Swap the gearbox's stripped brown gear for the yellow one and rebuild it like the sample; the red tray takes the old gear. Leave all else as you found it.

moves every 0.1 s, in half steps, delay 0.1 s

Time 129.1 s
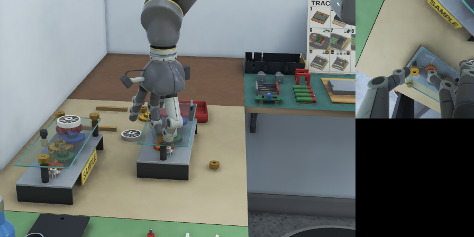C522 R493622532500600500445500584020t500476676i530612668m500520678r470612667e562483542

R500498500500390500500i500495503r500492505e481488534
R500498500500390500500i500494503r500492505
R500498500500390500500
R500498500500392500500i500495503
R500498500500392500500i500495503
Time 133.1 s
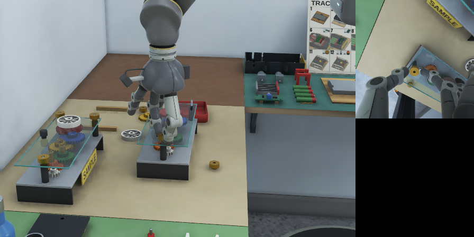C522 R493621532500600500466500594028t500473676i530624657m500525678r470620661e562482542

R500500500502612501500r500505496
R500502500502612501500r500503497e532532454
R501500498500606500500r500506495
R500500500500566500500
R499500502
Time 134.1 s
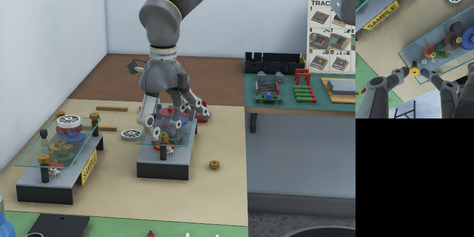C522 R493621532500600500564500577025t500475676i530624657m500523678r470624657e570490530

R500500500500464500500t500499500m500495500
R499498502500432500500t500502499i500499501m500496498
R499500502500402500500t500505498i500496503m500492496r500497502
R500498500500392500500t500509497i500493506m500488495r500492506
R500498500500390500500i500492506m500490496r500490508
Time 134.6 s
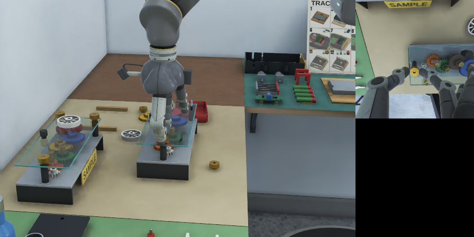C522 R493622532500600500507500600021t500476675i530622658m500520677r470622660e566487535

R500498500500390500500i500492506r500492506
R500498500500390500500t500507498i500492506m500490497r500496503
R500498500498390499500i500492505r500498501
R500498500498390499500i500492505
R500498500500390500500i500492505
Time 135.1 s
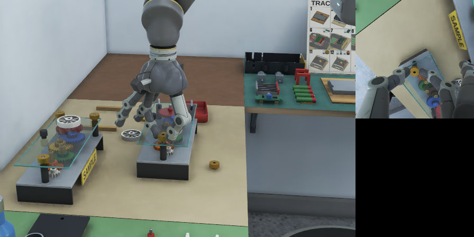C522 R493622532500600500416500554020t500476675i530610667m500520677r470607671e559481546

R500498500500390500500i500493504r500503498
R500498500500390500500i500493504
R500500500500390500500i500493504e483498530
R500498500500390500500
R500498500501390498500i500495503r500503498
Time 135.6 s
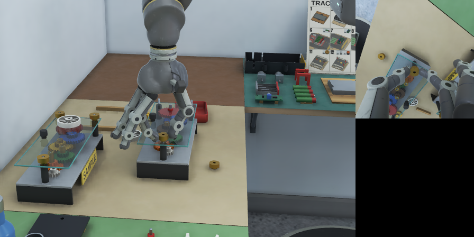C522 R493622532499600500412499452020t500476675i530600673m500520678r470605672e554478557

R499500502501392498500i500495503
R501500503500392500500
R502500501500390500500
R502500501500390500500
R500500500500390500500
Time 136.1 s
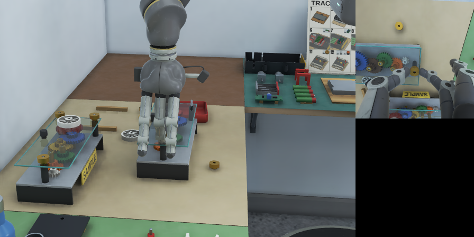C522 R493621532500600500499500400020t500476675i530595676m500520678r470605672e548479567

R500498500500390500500
R501498503500390500500
R501500503500398500500
R500502500500438500500
R500500500500480500500
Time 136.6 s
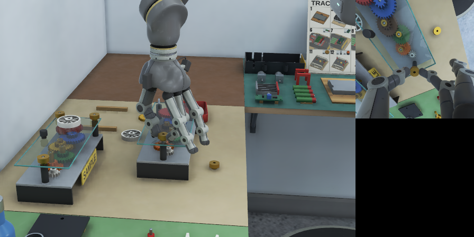C522 R493621532500600500584500445020t500477675i530594677m500520678r470605672e544480577

hold
hold
R500494500
R500488500
R500484500
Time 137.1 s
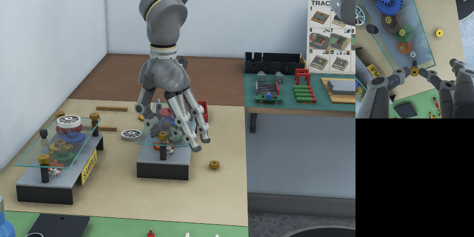C522 R493621532500600500585500448020t500477675i530594677m500520678r470605672e544481578

R500482500
R500482500
R500484500
R500490500
hold
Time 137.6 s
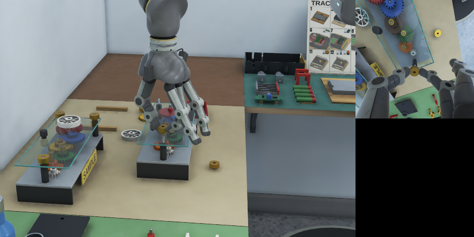C522 R493616532500600500585500448020t500477675i530594677m500520678r470605672e545477579

hold
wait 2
R479490488500516500500
R452484474500532500500
R433498462500538500500
R425526461500538500500
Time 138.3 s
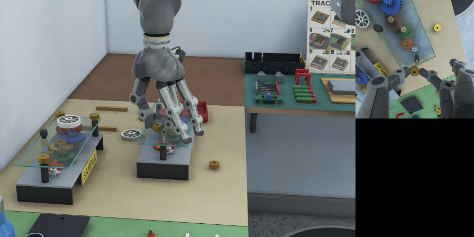C522 R486614528500600500576500435020t500477675i530594677m500520678r470605672e543483575

R435558467500538500500
R453582476499538502500
R471594485499536502500
R485592490499536502500
R493576497499538502500
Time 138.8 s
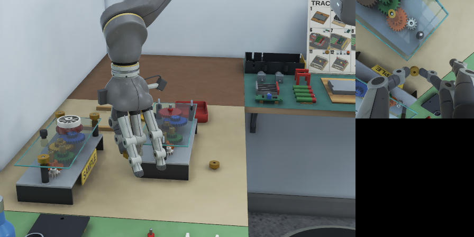C522 R473631521501600500551500414020t500477675i530594677m500520678r470605672e540506567

R496554499499534504500
R499534502499520504500
R501522503499506502500
R500510500
R500504500
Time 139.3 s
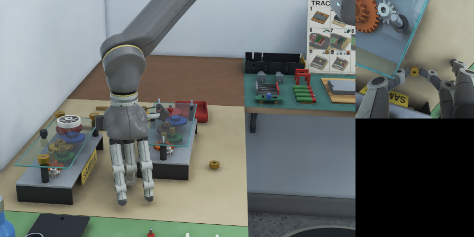C522 R472645521500600500529500404020t500477675i530594677m500520678r470605672e540518564

hold
hold
R500498500t500504499m500495499r500502499
Rt500501500m500499500r500501500
R500496500t500498500m500501500
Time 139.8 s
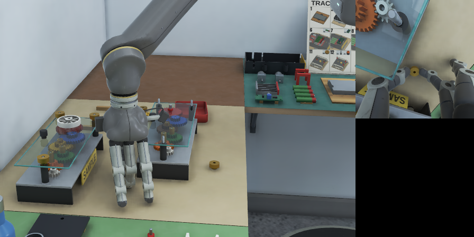C522 R472645521500600500529500404021t500476676i530594677m500521678r470606672e540518564

R502494501t500497500m500502500
R502482501t500496500m500503500
R500468500i500502499m500503500r500501499
R497450501i500514493m500503500r500509494
R501438503500506500500i500517491r500512492
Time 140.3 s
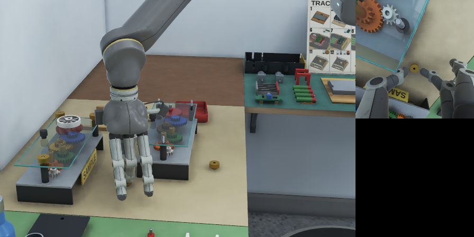C522 R472638521500600500530500404029t500472676i530598675m500524678r470604673e540512565

R502418505500526500500i500521487r500518487
R505408515501548498500i500517487m500501500r500512491
R513416541501570498500i500512491r500509493
R519434569501588498500i500508493
R525456588501596498500r500504496
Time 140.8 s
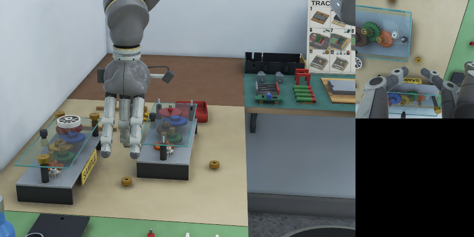C522 R474618527499600500487500401030t500472676i530622660m500526678r470621661e542493567

R528474596501596498500r500504496
R530486598501596498500i500503497
R528490598501596498500i500503497r500503497e520452516
R528492596501596498500i500503497e519460511
R526496586500594500500e515468510
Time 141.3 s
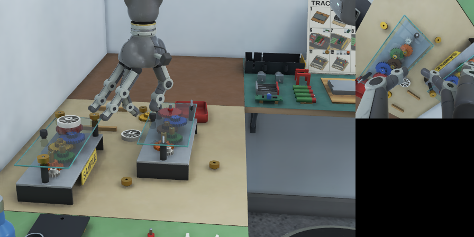C522 R481612553499600500412500452031t500472676i530619662m500526678r470620661e548474574

R518512560500584500500i500503497r500503497e505490498
R510526531501566498500i500507494e497512486
R502522511501538498500i500507494r500503497e496514488
Rr500506495
R502500501500500500500
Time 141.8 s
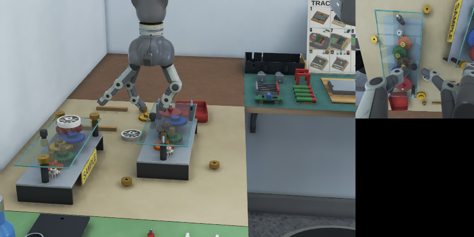C522 R484616565500600500401500510031t500472676i530623659m500526678r470618663e549472573

hold
hold
hold
hold
R501500498
hold
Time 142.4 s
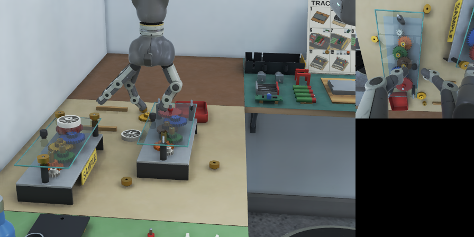C522 R485616565500600500400500510031t500472676i530625657m500526678r470624657e549472573

hold
hold
R500514500
R500528500
R500528500
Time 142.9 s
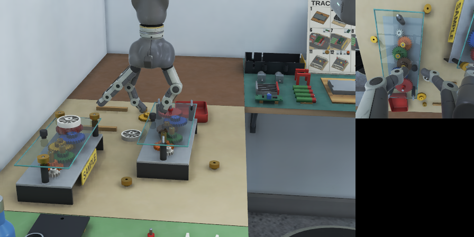C522 R485618565500600500400500510031t500472676i530625657m500526678r470624657e549473573

R499520502
R502510501
R500504500
R500500500
hold
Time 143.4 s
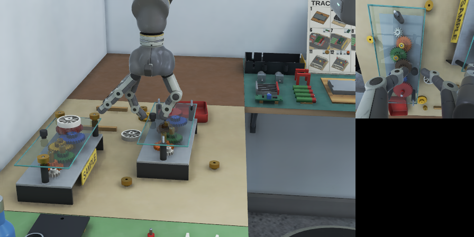C522 R485622565500600500400500510031t500472676i530625657m500526678r470624657e547476573

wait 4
R499498502
hold
hold
hold
R500502500t500505500m500494500
hold
hold
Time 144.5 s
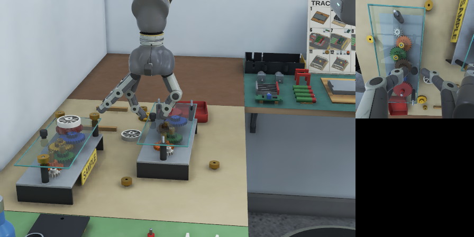C522 R485622565500600500400500510027t500474676i530625657m500524678r470624657e547476573

Rt500505500m500494500
Rt500505500m500494500
Rt500505500m500494500
Rt500505500m500498500
Rt500509496i500498501m500484493r500499501
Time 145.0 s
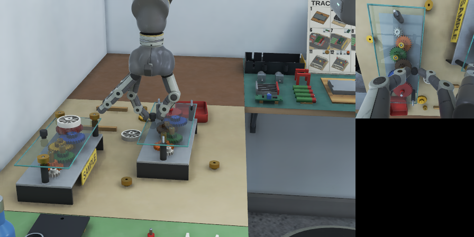C522 R485622565500600500400500510014t500479676i530625657m500517679r470624657e547476573

Rt500519491i500495504m500469484r500495504
Rt500526486i500492507m500458474r500491507
R500494500i500492506m500460476r500492507
R500488500t500526487i500492506m500459476r500492506
R500482500i500492506r500492506
R500478500i500492505r500492505
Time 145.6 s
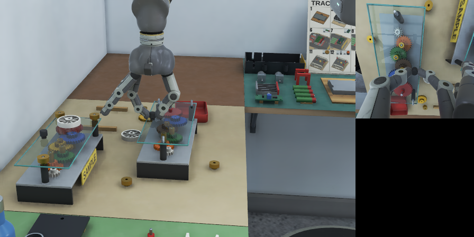C522 R485621565500600500400500510010t500482675i530614666m500515678r470614666e548475573

R500476500i500492505r500492505
R502478501i500492505r500492505
R500486500i500492505r500492505
R500494500i500492504
Ri500495502
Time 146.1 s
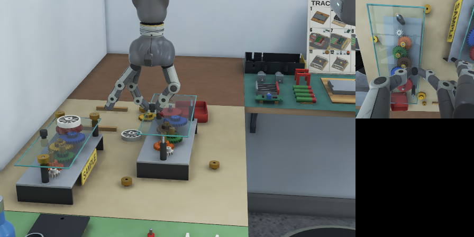C522 R485616565500600500400500510010t500482675i530604672m500515678r470603673e549472573

hold
R502496505501498498500i500496501
R504486525501488498500
R506476553500476500500
R509482584500470500500
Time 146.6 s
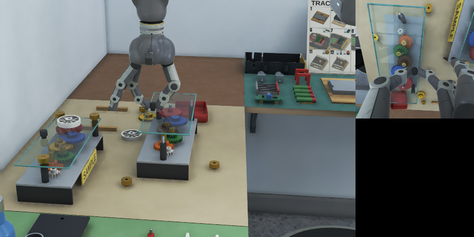C522 R485614568500600500400500503010t500482675i530595676m500515678r470600675e550469578

R512494607498470499500
R512502611498470499500
R511502613500470500500
R514502612501472498500
R513502614501472498500
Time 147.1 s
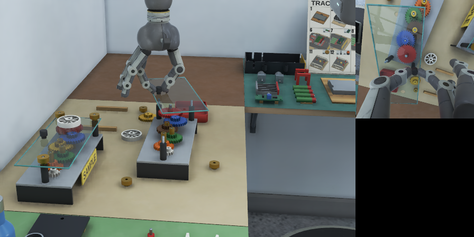C522 R488613597500600500403500474010t500482675i530594676m500515678r470600675e549465599

R511504613500472500500
R511504613500470500500
R513502614501470498500
R512502611501472498500
R513502614500472500500
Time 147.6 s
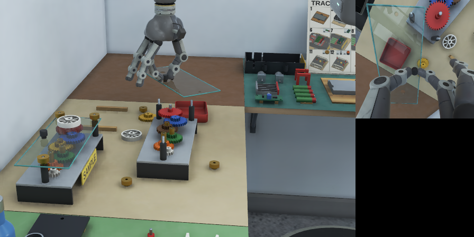C522 R491614625500600500413500450010t500482675i530594676m500515678r470600675e550466617

R514504612500470500500
R513508614502470501500
R511514609502472501500
R512534600500472500500
R510558589500470500500
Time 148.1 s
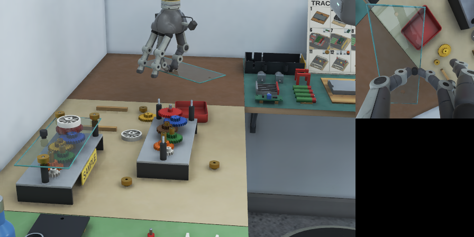C522 R495617659500600500433500426010t500482675i530594676m500515678r470600675e555473643

R508582565502470501500
R504594536502474501500
R501582513502482501500
R501562503502490501500
R501540498
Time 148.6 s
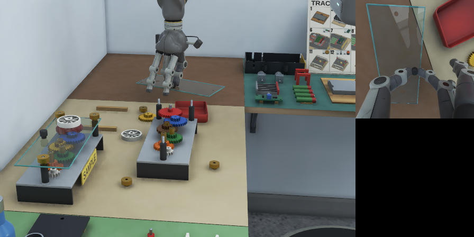C522 R496637672501600500451500413010t500482675i530594676m500515678r470600675e552489652

R501524498
R498510499
hold
hold
hold
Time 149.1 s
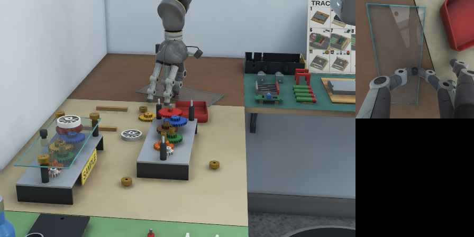C522 R496644672500600500452500412010t500482675i530594676m500515678r470600675e551494652

R500498500500498500500t500513495m500478491
Rt500501500m500499500
R500496500t500498500m500501500
Rt500497500m500502500
R500498500t500497499m500503499
R500494500i500502499m500503499r500502499
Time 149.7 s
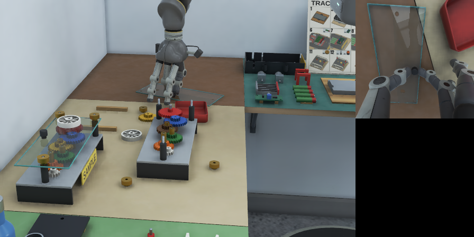C522 R496643672500600500453500412016t500479676i530594676m500518678r470600675e551494652

R500484500t500498500
R500474500i500513494m500502500r500511493
R500466500i500516491m500502501r500513492
R501466498i500520488r500513491
R500478500i500518488r500512491
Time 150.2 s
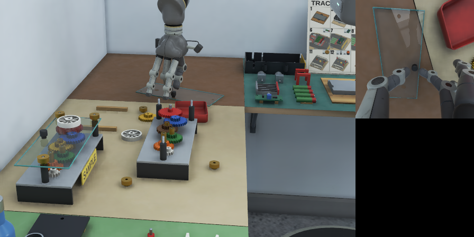C522 R496638672500600500453500412021t500477675i530604671m500521678r470608670e552490652

R500492500t500499501i500514490r500510491
Rr500512490
R500500500i500503497
Rt500499500i500502498m500501500r500503497
Rt500490504i500503497m500510503r500499501
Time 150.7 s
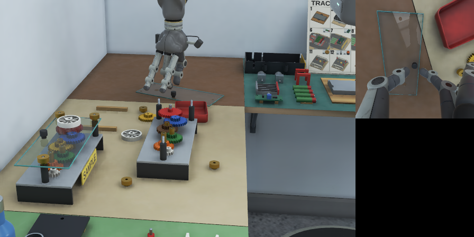C522 R496635672500600500453500412023t500476676i530622659m500522678r470622660e553487652

Rt500468507i500504496m500532506r500499501
Rt500446504m500554503r500502498
Rt500442497m500557497r500503497
Rm500540494
Rt500475493r500505496
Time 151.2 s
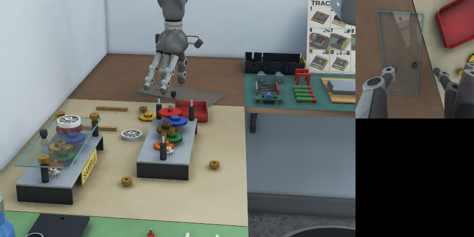C522 R496635672500600500453500412115t500432683i530622660m500570684r470621660e553488652

Rm500507497
Rr500503497
R500496500t500502499i500503497m500497499
R500480500t500511500m500489500
R501464498500502500500m500488500
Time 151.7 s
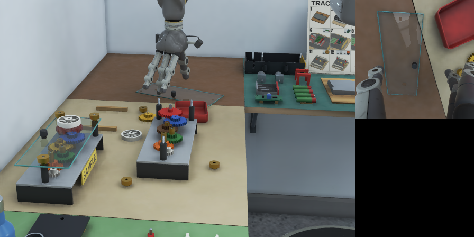C522 R496635672500600500453500412152t500409676i530622660m500589678r470625657e553487652

R502460490500510500500t500510499m500489500
R499466478500518500500t500508499m500489500
R499478463500520500500t500507499m500489499
R499486451500520500500t500506500m500489500
R499492444498520499500t500506500m500489500
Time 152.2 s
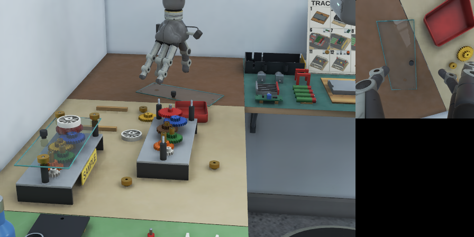C522 R496626665500600500442500419120t500425676i530621660m500568678r470625657e553478645

R498492442500520500500t500507500m500488500
R501494441500520500500t500508500m500488500e484484451
R500494442500520500500t500509500m500488500
R498492442498520499500t500509500m500488497
R499494444499520497500t500509499m500488492
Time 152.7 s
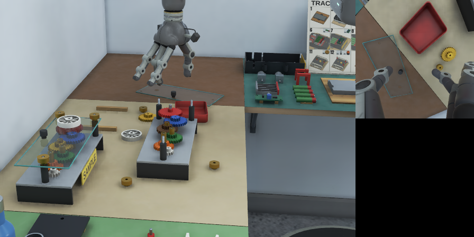C522 R496624649499600500427500432094t500435676i530621660m500552678r470625657e550473634

R500494442501520498500t500509500m500488487
R499494440500520500500t500510500m500488485
R498492442500520500500t500510500m500489489
R500492442500520500500t500510498m500489494
R498492442500520500500t500511491m500491498
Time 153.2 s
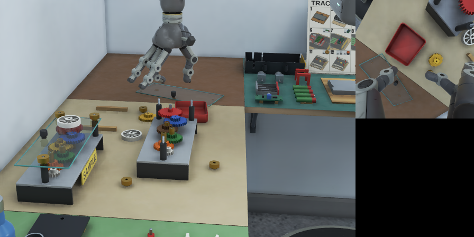C522 R496623635500600500416500446064t500446676i530621660m500533662r470625657e548471624

R500494442500520500500t500512486m500495500
R500494442500520500500t500512484m500496500
R500494442500520500500t500511488
R500494442500520500500t500509494
R498494442500520500500t500507498
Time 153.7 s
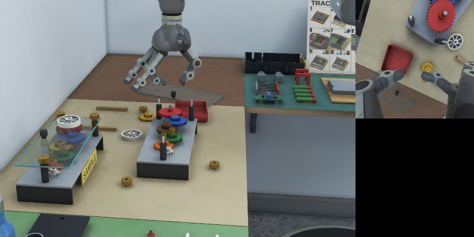C522 R496621619500600500407500464037t500464659i530621660m500525660r470625657e548468611

R498492442500520500500t500506500
R500492442500520500500t500502501
R500494442498520499500t500503501i500505496
R500494442498520499500
R500494442500520500500
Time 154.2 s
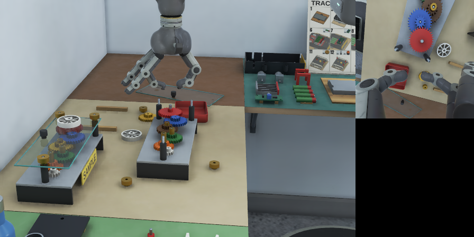C522 R496619601500600500401500485029t500472658i530623659m500524660r470625657e548466596

R500494442500520500500i500501499
R499498444500520500500t500501500
R498504452500520500500
R499516468500518500500
R499524480500514500500
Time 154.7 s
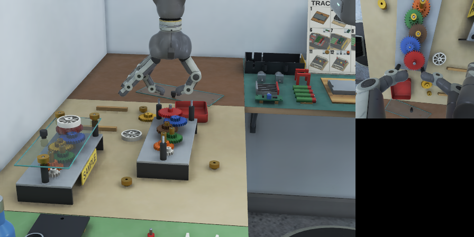C522 R495618588500600500400500503027t500473658i530625657m500524660r470625657e549466587

R498518493500508500500
hold
R502500501
hold
R500502500
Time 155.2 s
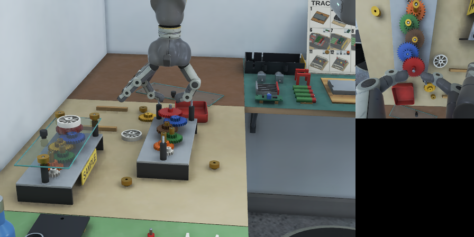C522 R495622585500600500400500510027t500473658i530625657m500524660r470625657e548469584

R500514500
R502526501
R502528501
R500522500
R500512500
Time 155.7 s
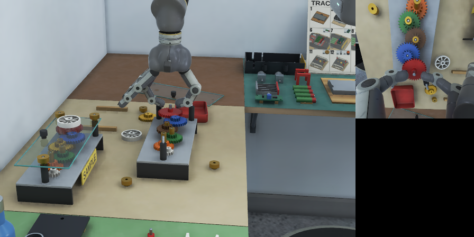C522 R495627585500600500400500510027t500473658i530625657m500524660r470625657e546473584

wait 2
R500500500
Rt500504500m500496500
Rt500505500m500495500
R500502500
Rt500504500m500495500
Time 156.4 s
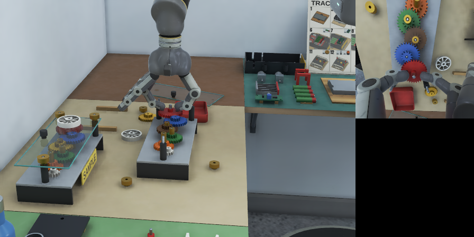C522 R495628585500600500400500510022t500476658i530625657m500521660r470625657e546474584

Rt500503500m500495500
Rt500503500m500495500
Rt500504499m500495500
Rt500504499m500495500
Rt500504499m500495500
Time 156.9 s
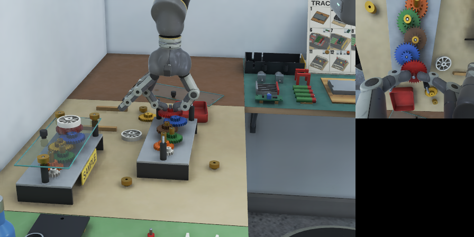C522 R495628585500600500400500510011t500480658i530625657m500514660r470625657e545474584

Rt500500499m500499499
Rt500501499i500497502m500497498r500497503
Rt500502498i500494505m500496497r500493506
R500500500t500503499i500493506m500495498
R500494500i500492506r500492506
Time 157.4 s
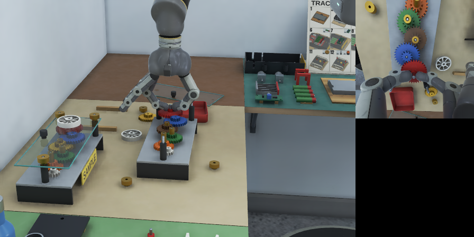C522 R495628585500600500400500510007t500482657i530621660m500512659r470621660e545474584

R500488500i500492506r500492506
R500484500t500503499i500492506m500495498r500492506
R500484500t500504498i500492505m500494497r500492505
R500490500i500492505m500493496r500492505
Rt500505498i500492505r500492505
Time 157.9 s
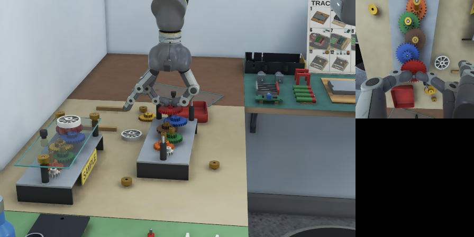C522 R495625585500600500400500510006t500482658i530609669m500512660r470609669e547471584

Ri500492505r500492505
Ri500492505r500492504
R503496499500498500500
R509482482500490500500t500504498m500494497r500496502
R518468458500480500500i500499500r500497501
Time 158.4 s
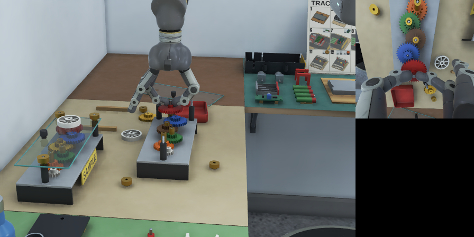C522 R496624585500600500400500508006t500482658i530599675m500512660r470598675e547471584

R528470429500474500500t500503498i500501499r500498501
R535480411500474500500r500500499
R539486401501474498500i500501499m500495497r500502499
R539486401501474498500r500503499
R540486404500474500500i500501499r500503499
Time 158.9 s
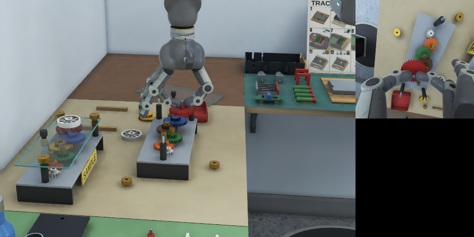C522 R505617560500600500402500482006t500482658i530599674m500512660r470598674e556464572

R541486402500474500500t500503499i500502499r500503499
R541486402500476500500
R541490402500476500500i500502499r500502499
R539508406500474500500
R535532411500474500500
